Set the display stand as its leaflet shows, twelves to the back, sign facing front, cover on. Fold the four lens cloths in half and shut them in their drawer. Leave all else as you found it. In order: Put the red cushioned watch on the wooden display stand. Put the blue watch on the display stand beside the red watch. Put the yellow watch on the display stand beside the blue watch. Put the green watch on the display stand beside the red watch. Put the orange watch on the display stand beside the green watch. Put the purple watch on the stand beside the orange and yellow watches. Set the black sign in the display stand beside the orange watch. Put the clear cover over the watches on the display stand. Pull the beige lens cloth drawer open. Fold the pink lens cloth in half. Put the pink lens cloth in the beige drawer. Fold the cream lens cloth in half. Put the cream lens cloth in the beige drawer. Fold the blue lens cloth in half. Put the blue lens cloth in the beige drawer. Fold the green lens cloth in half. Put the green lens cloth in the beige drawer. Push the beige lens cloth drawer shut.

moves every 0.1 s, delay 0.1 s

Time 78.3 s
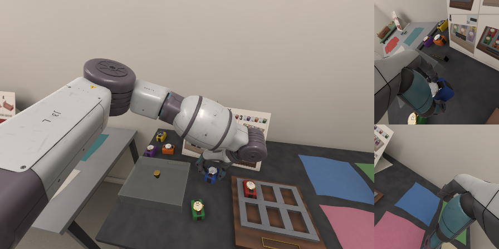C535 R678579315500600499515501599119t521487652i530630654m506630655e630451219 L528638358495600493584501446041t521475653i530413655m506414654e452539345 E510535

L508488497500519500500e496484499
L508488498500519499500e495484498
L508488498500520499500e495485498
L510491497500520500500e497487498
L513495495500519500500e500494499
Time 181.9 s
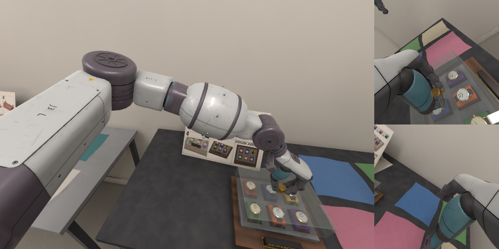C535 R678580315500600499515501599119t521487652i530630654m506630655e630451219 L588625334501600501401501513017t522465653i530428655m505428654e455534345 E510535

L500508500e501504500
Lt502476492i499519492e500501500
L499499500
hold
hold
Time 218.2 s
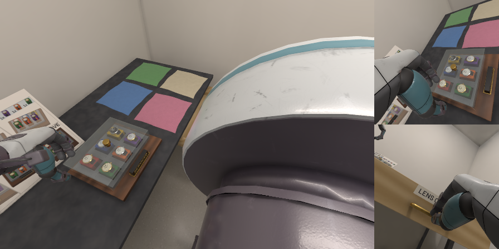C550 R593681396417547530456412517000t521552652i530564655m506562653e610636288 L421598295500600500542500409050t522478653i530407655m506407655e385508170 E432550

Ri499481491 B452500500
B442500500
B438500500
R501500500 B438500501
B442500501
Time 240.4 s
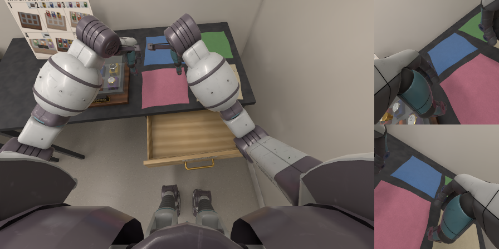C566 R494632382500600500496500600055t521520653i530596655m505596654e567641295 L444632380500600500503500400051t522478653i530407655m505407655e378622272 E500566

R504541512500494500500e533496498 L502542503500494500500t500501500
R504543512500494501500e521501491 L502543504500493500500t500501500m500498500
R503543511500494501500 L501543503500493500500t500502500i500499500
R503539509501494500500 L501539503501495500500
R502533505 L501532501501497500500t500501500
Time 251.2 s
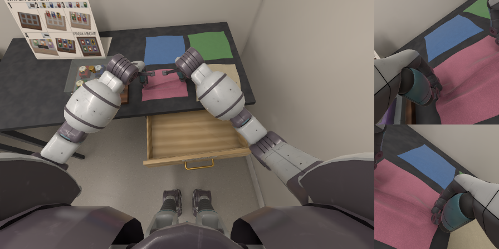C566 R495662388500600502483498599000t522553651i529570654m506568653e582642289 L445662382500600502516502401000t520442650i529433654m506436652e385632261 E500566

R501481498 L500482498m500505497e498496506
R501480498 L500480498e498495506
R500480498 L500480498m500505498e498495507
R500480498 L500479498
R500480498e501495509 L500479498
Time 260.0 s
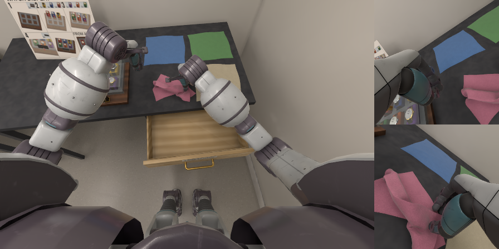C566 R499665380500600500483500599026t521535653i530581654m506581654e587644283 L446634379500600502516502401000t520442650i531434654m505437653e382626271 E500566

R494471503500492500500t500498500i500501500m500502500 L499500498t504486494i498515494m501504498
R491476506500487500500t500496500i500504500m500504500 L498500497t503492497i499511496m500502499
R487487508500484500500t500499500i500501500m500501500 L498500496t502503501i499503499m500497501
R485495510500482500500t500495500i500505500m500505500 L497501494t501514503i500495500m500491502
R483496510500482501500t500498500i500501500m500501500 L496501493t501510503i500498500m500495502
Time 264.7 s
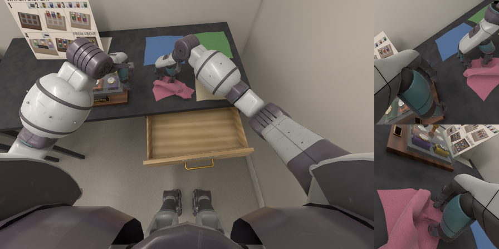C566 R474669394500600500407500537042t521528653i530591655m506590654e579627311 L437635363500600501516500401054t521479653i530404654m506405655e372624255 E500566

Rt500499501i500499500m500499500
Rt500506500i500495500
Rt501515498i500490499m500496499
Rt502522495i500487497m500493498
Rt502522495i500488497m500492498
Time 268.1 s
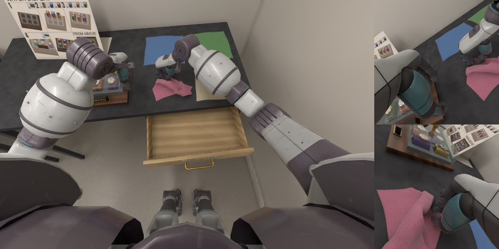C566 R474669394500600500407500538000t522552650i529572653m506570653e579627310 L437635363500600500516500401054t521479653i530404654m506405655e372624255 E500566

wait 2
R500501500m501495498
R500500500 L502501501499499500500
R499497500 L505504502
R499494501 L510506503500499500500
R499492503 L515509505501498500500
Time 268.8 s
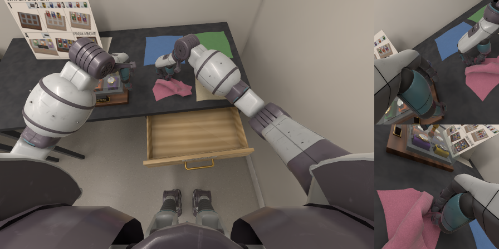C566 R473668394500600500407500538000t522552650i530571654m506570653e580627310 L439636363500600499517499401054t521479653i530404654m506405655e373624256 E500566

R498492504500501500500m500495498 L519511506501497500500
R497495507500502500500 L522514506500497500500
R496497511500502500500 L522515506e518511511
R496498514500503500500m500495498 L522516506500498500500e518510510
R496499514500503500500 L521517506500498500500e518510507
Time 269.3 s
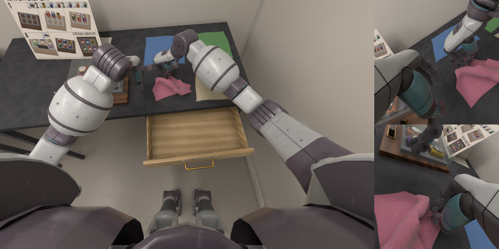C566 R472665398500600500408500540000t522552650i530571654m506570653e577625313 L449642367500600500521500402054t521479653i530404654m506405655e382630260 E500566

R496498513500503500500 L519519505e517510504
R496499513500503500500 L518520504501499500500e515510501
R496500513500503500500 L516523503
R496498514501503500500 L514520504
R496498513 L511517503500500500500
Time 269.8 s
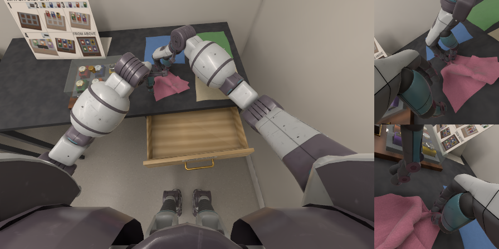C566 R470665405500600500411500545000t522552650i530571654m506569653e573623316 L458652369500600500523500403054t521479653i530404654m506405655e390636263 E500566

R497500511500502500500 L509513501
R498499509500502500500 L505507501
R499499505 L502504500
R499500502501501500500
hold
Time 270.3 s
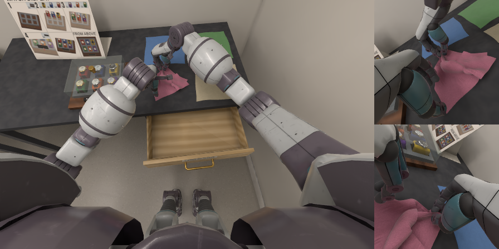C566 R469664409500600500412500547000t522552650i530571654m506569653e569621318 L461657370500600500523500403054t521479653i530404654m506405655e393638262 E500566

hold
hold
R500500500 L500504504
L501509508t500501500m500499500
L501517513500499500500
L500523516500498500500
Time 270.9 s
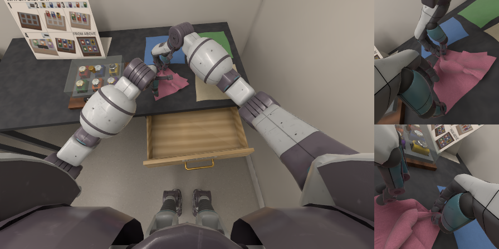C566 R468664409500600501412500548000t522552650i530571654m506569653e569621318 L462659372500600500523500403054t521479653i530404654m506404655e394638263 E500566

L500522512
L501515505
L500510501
L500507499
L500505500
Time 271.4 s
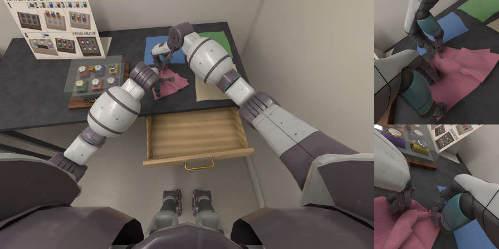C566 R468664409500600501412500548000t522552650i530571654m506569653e569621318 L462668376500600500525500403055t521480653i530404654m506404655e397640263 E500566

hold
hold
hold
hold
R500500500 Lt500498500i500501500m500501500
R500499499 Lt500495500i500504500m500504500
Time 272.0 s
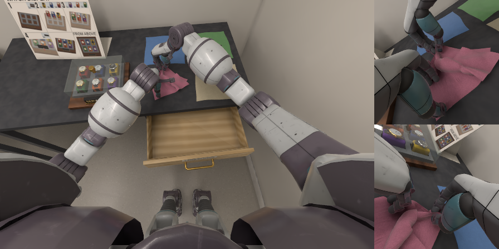C566 R468664409500600501412500548000t522552650i530571654m506569653e569621318 L462669377500600501525501403056t521480653i530404654m506404654e397640263 E500566

R500500498
R500500498 Li500504500
R501500498 Lt500495500i500504500m500499500
R501499498 Li500504500
R500500498 Li500504500
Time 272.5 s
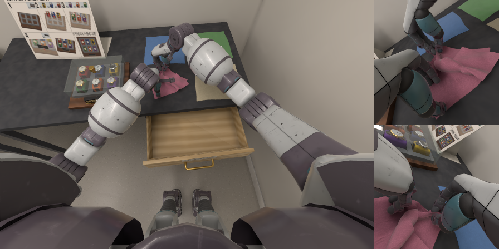C566 R469664408500600501412500548000t522552650i530571654m506569653e570622318 L462669376500600500525500403050t521478653i530411654m506404654e397640263 E500566

R500500498 L499503500t501500500i500504500
R500501498 Li500504500
Li500504500
R500501499 Lt501490499i500504499m500502500
Lt502480497i500509498m500505500
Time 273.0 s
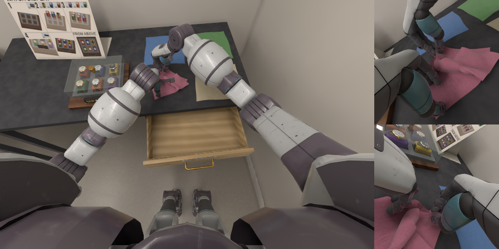C566 R469664407500600501412500548000t522552650i530571654m506569653e570623317 L462669376500600500525500403047t521478653i530417654m506404654e397640263 E500566

Lt502472494i499513496m500509499
Lt502477494i499512496m500510498
Lt501486496i500510497m500510498
Lt500493498i500506499m500508499
Lt500496500i500505500m500506500
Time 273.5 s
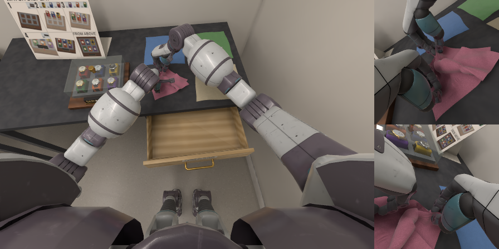C566 R469664407500600501412500548000t522552650i530571654m506569653e571623317 L461669376500600500525500403005t523449647i529432650m506414652e397640262 E500566

Lt500495499i500506499m500505500
Lt498514506i500491504m500497503
Lt498512505m500500502
Lm500501502
Lm500503501
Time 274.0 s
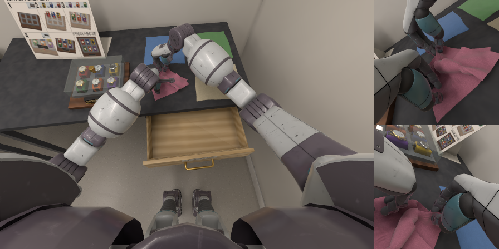C566 R469664407500600501412500548000t522552650i530571654m506569653e571623317 L461669376500600501525501403014t522456652i529425654m506419654e397640262 E500566

Lt500502501i500501500m500504500
Lt500501501m500504500
Lt500498501i500504500m500505500
Lm500505500
Lt500497500i500504500m500505500
Lt500496500i500505500m500505500
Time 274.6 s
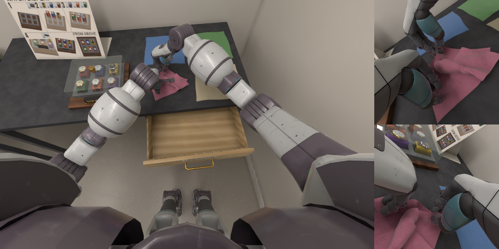C566 R469664407500600501412500548000t522552650i530571654m506569653e570623317 L461669376500600500525500403009t522455653i529428654m506424654e397640263 E500566

Lm500505500
Lt500495500i500505500m500505500
Lt500501500i500505500m500505500
R500500501 Li500505500m500505500
Li500505499m500505499
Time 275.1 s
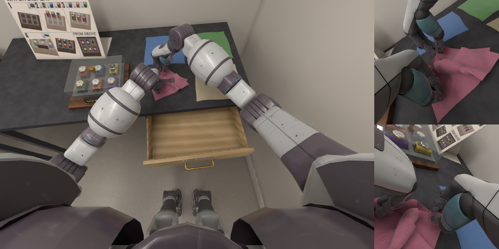C566 R469664407500600501412500548000t522552650i530571654m506569653e570623317 L462668376500600500525500403000t522454654i529434655m506431655e397640263 E500566

Lm500506500
Lm500505500
Lt501491498i500505499m500501499
L500502500500501500500t501487496i500507498m500502498
L500495499500503500500t501490497i500502499m500499499e493495502
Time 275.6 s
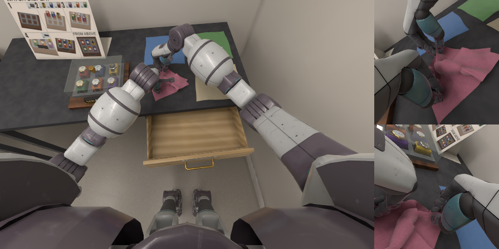C566 R469664407500600501412500548000t522552650i530571654m506569653e570622317 L461669376500600500525500403000t522455654i529439654m506437655e397640263 E500566

L501489500501506500500t500495499i500493501m500496500
L502489500501509500500t500503500i500491500m500491501
L503496498500511500500t500501501i500493501m500495501
L502500498500512500500t500505501i500494500m500494501
L503500499500512500500t500502500i500498500m500498500
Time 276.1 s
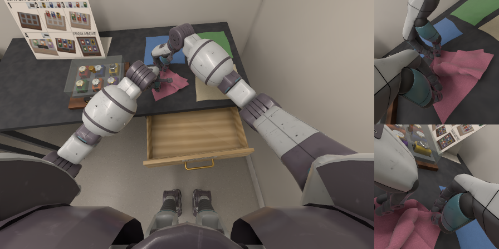C566 R469664407500600501412500548000t522552650i530571654m506569653e571622317 L462665376500600501513501401002t521453653i530431655m506431654e392637264 E500566

L503500500500512499500t500505500i500495500m500495500
L502500500500512499500t500501500i500499500m500499500
L502499499500512499500t501504500i500497500m500496500
L502499499500512500500t501501500i500499500m500499500
L503500499500512500500t500505500i500495500m500495500
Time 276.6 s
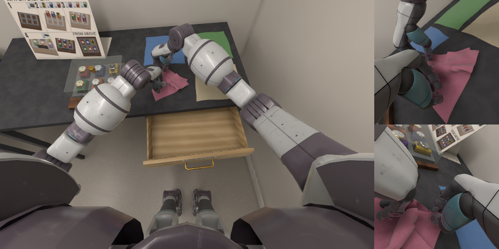C566 R469664407500600501412500548000t522552650i530571654m506569653e571622317 L464665376500600501491501400010t521457653i530427655m506427654e386632264 E500566

L503501499500512499500t500501500i500499500m500499500
L503500499500512499500t500504500i500496500m500496500
L502499499501511499500t500506500i500494500m500494500
Lt500510500i500490500m500491500
L500501500500502500500t500511500i500489500m500490500
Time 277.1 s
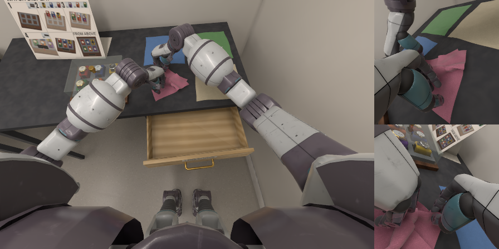C566 R469664407500600501412500548000t522552650i530571654m506569653e571622317 L465665375500600502470502405021t521463653i530421655m506421654e381628265 E500566

Lt500511500i500489500m500489500
Lt500511500i500489500m500489500
L500500500t500511500i500490500m500489500
Li500493500
hold
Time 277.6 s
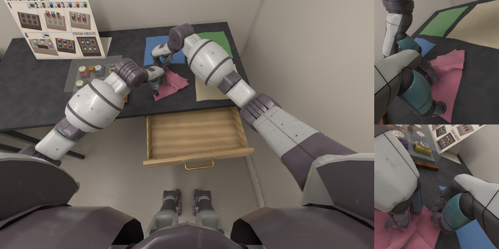C566 R469664407500600501412500548000t522552650i530571654m506569653e570622317 L465665375500600502468502405056t521480653i530404655m505404654e380628265 E500566

hold
L500502500
L500504500
L500506500
L500505500
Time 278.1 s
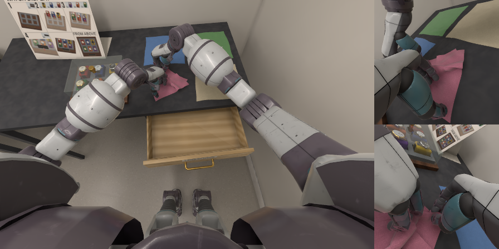C566 R469664407500600501412500548000t522552650i530571654m506569653e570622317 L465666375500600502468502405063t521484653i530400655m505400654e381628265 E500566

L500505500
L500505500
L500505500
L500503500
L500502500
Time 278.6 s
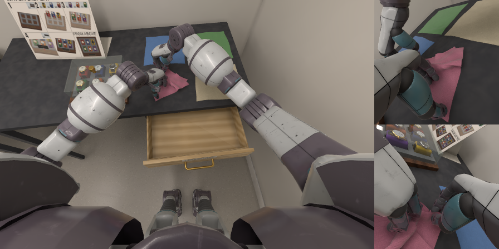C566 R469664407500600501412500548000t522552650i530571654m506569653e570622317 L465668375500600501468502405063t521484653i530400655m505400654e381628264 E500566

L500502500
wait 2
L500502500t501497500i500501500
Lt501493500i500503500m500501500
Lt501489499i500505499m500503500
L500502500t501485498i500507499m500504499
Lt501483498i500508499m500505499
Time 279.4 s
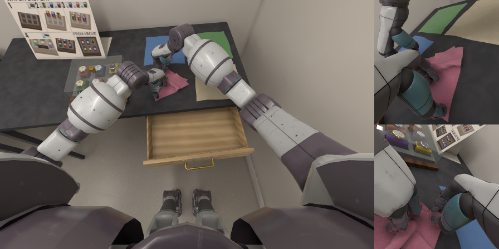C566 R469664407500600501412500548000t522552650i530571654m506569653e570623317 L465669375500600501468501405059t521482653i530403655m505401654e381628265 E500566

Lt502480497i500511499m500507499
Lt502482496i500511498m500507499
Lt501488498i500508499m500507500
Lt499499500i500502500
Lt499504502i500499501
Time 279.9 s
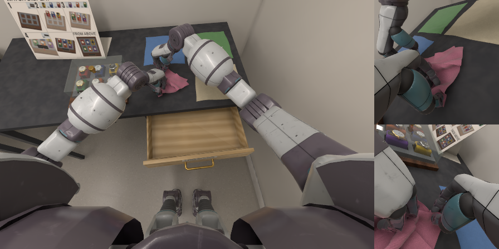C566 R469664407500600501412500548000t522552650i530571654m506569653e570622317 L465669375500600501468501405022t523456649i530418652m506411653e381629264 E500566

Lt499506502i500498501
Lt499509502i500496501m500499501
Lt499512502i500494501m500498501
Lt499512502i500494501m500498501
Lt500511502
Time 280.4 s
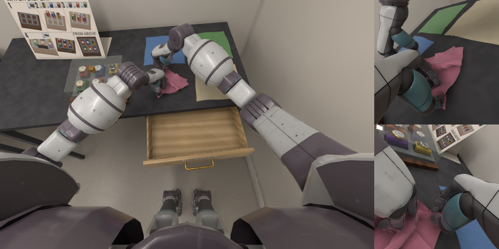C566 R469664407500600501412500548000t522552650i530571654m506569653e570622317 L465669375500600502468502405031t522464652i530414654m506412654e381629264 E500566

Lt500510501m500499500
Lt500510501
Lt500509501
Lt500508501
Lt500508501
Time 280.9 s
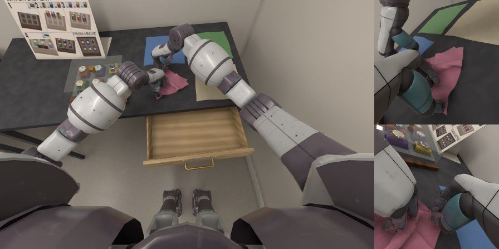C566 R469664407500600501412500548000t522552650i530571654m506569653e570623317 L465669376500600501468501405043t521474653i530410655m505411654e381628264 E500566

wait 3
Lt500504501i500501500m500501500
Lt500499500
Lt501489498i500507499m500504499
Lt502479495i500513497m500507498
Lt502477495i500514497m501507498
Lt502481495i500512497m501507498
Lt500491498m500505500
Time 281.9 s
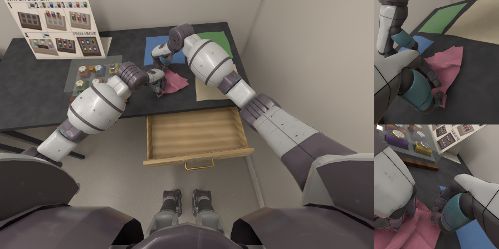C566 R469664407500600501412500548000t522552650i530571654m506569653e571623317 L465669375500600501468501405012t523453649i530425652m506418652e381629264 E500566

Lt500499500i500502500
Lt499502502i500500501m500502501
Lm500502500
Li500501500m500502500
Lt500502502i500500501
Lt499505502i500498501m500500501
Lt499505502i500498502m500500501
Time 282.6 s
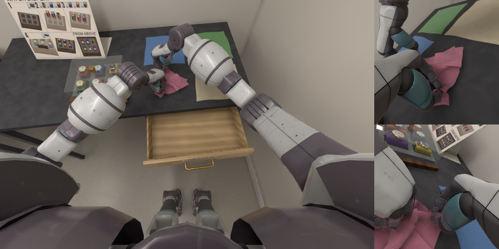C566 R469664407500600501412500548000t522552650i530571654m506569653e571622317 L465669375500600502468502405005t522451650i530428652m506424653e381629264 E500566

Lt500505501
Lt500504501i500499501
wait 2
Lm500500501
Lt499502501i500500501
Lt500503501i500499500m500499500
Lt501492498i500505498m500503499
Lt502483495i500511496m500506498
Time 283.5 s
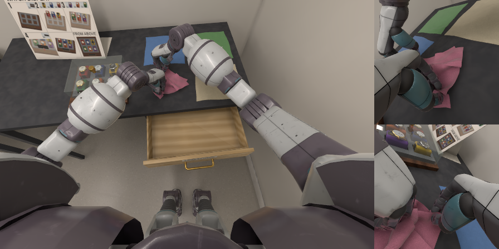C566 R469664407500600501412500548000t522552650i530571654m506569653e570622317 L465669375500600502468502405012t522457652i530427654m506424654e381629264 E500566

Lt502478492i499514495m500507497
Lm500505498
Lt502484494i499512496m500504499
Lt502484494i500512496
Li500513496m500503499
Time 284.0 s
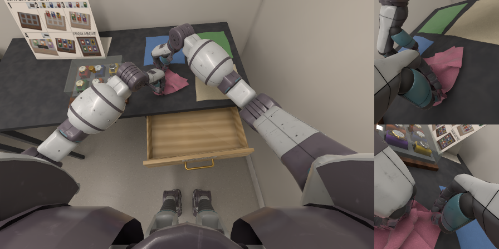C566 R469664407500600501412500548000t522552650i530571654m506569653e570622317 L465669375500600502468502405000t522450650i529430653m506430652e381629264 E500566

Lt502483493i500514495m501504499
Lt502482493
hold
Li499515495
Lm500503499
Lt502481493
Li500515494
Li500516494m500503499
Lt503480492
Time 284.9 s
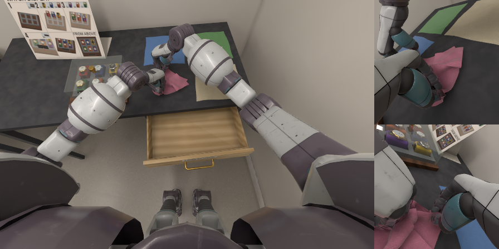C566 R469664407500600501412500548000t522552650i530571654m506569653e570622317 L465669375500600502468502405000t522449651i530431654m506433652e381629264 E500566

Lm500504499
hold
Lt502479492
Li499517494
hold
Lt503478491i499517493m500504498
Li499517493
hold
Lm501504498
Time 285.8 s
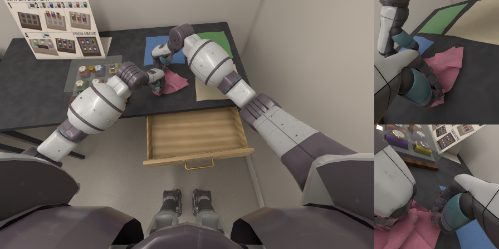C566 R469664407500600501412500548000t522552650i530571654m506569653e570622317 L465669375500600502468502405000t521450652i530431655m506434652e381629264 E500566

hold
hold
hold
hold
hold
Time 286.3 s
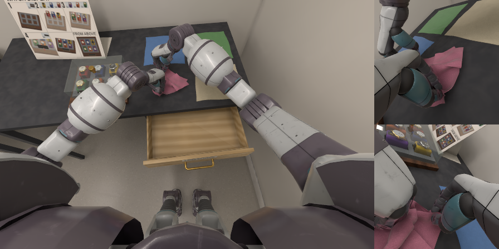C566 R469664407500600501412500548000t522552650i530571654m506569653e570622317 L465669375500600502468502405000t521450652i529431655m506434652e381629264 E500566

hold
hold
hold
hold
hold
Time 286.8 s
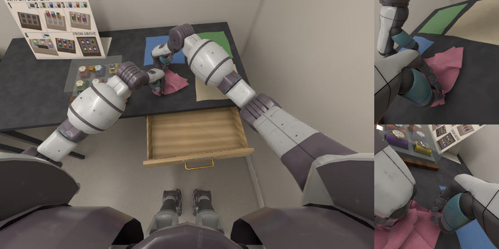C566 R469664407500600501412500548000t522552650i530571654m506569653e570622317 L465669375500600502468502405000t521450652i529431655m506434652e381629264 E500566

hold
hold
hold
hold
hold
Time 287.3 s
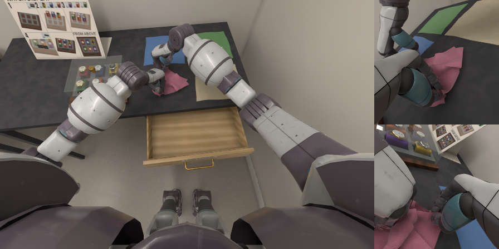C566 R469664407500600501412500548000t522552650i530571654m506569653e570622317 L465669375500600502468502405000t521450652i529431655m506434652e381629264 E500566

hold
hold
hold
hold
L500499500
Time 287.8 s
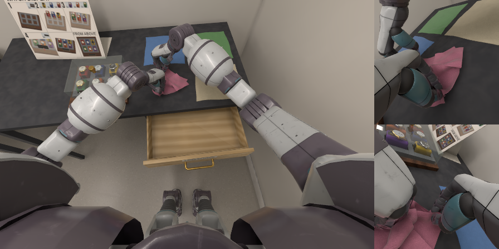C566 R469664407500600501412500548000t522552650i530571654m506569653e570622317 L465669375500600502468502405000t521450652i529431655m506434652e381629264 E500566

L500497500
L500494500
L500493500
L500492500
L500492500
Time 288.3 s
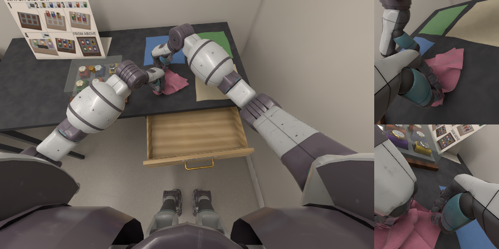C566 R469664407500600501412500548000t522552650i530571654m506569653e571622317 L465667375500600502468502405000t521450652i529431655m506434652e381628265 E500566

L499492501
L500492500
L500495500
hold
hold
